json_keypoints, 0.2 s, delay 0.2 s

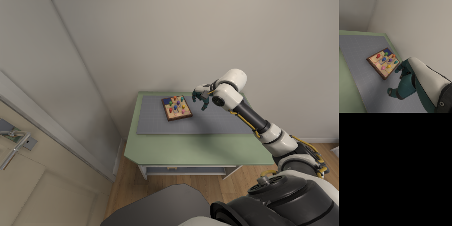R 455 -353 171, 2 -2 -100, 99 16 2, 33, tips 15 14 125, 15 80 125, 6 43 74, -10 41 66, -22 39 59. Base. Camera 96 -36 622, 60 -26 -76, -38 -93 2
{"arm": {"points": [453.1, -351.0, 290.5, 429.3, -357.1, 170.2, 481.3, -348.5, 171.0], "thumb": [14.6, 13.9, 124.5], "index": [14.9, 79.9, 125.0], "middle": [6.3, 43.4, 74.0], "ring": [-10.1, 40.5, 66.1], "little": [-21.6, 39.3, 59.4]}, "base": [0.0, 0.0, 0.000]}

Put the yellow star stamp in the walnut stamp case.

{"arm": {"points": [444.9, -351.1, 292.8, 420.9, -356.6, 172.5, 472.6, -348.0, 173.2], "thumb": [14.6, 14.0, 124.5], "index": [15.0, 79.9, 125.0], "middle": [6.3, 43.5, 74.1], "ring": [-10.1, 40.7, 66.0], "little": [-20.7, 38.6, 59.2]}, "base": [0.0, -0.1, 0.000]}
